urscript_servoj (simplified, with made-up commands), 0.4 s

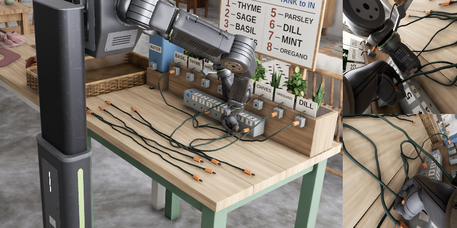R joints 64 42 -112 76 92 -24 -62, 500 -224 20, 23 -27 -94, 7 96 -26, 0, tips 15 33 90, 16 46 92, 6 37 53, -9 36 47, -18 35 43. L joints 65 -14 -95 41 73 -47 -35, 538 -154 113, 23 27 -93, -6 96 27, 0, tips 14 -32 90, 16 -46 92, 6 -38 53, -9 -36 47, -19 -35 42. Torso joints 893. Base. Camera -812 -1364 826, 60 69 -39, 76 -64 4
right: servoj([1.1136, 0.7252, -1.9487, 1.3203, 1.6101, -0.4217, -1.0792])
right: rq_move(255)
right: set_thumb([0.015, 0.033, 0.090])
right: set_index([0.016, 0.046, 0.092])
right: set_middle([0.006, 0.037, 0.053])
right: set_ring([-0.009, 0.036, 0.047])
right: set_little([-0.018, 0.035, 0.043])
left: servoj([1.1267, -0.2358, -1.6556, 0.7079, 1.2690, -0.8275, -0.6121])
left: rq_move(255)
left: set_thumb([0.014, -0.032, 0.090])
left: set_index([0.016, -0.046, 0.092])
left: set_middle([0.006, -0.038, 0.053])
left: set_ring([-0.009, -0.036, 0.047])
left: set_little([-0.019, -0.035, 0.042])
set_torso([0.893])
set_base([0.000, 0.000, 0.0000])

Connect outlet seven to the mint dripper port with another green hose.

right: servoj([1.1167, 0.7131, -1.9310, 1.2966, 1.6363, -0.4435, -1.1068])
right: rq_move(254)
right: set_thumb([0.018, 0.054, 0.075])
right: set_index([0.020, 0.027, 0.076])
right: set_ring([-0.009, 0.035, 0.047])
left: servoj([1.1261, -0.2701, -1.6332, 0.6276, 1.2958, -0.8289, -0.6767])
left: rq_move(254)
left: set_thumb([0.016, -0.046, 0.082])
left: set_index([0.018, -0.033, 0.084])
left: set_little([-0.018, -0.036, 0.042])
set_base([0.000, 0.000, -0.0003])
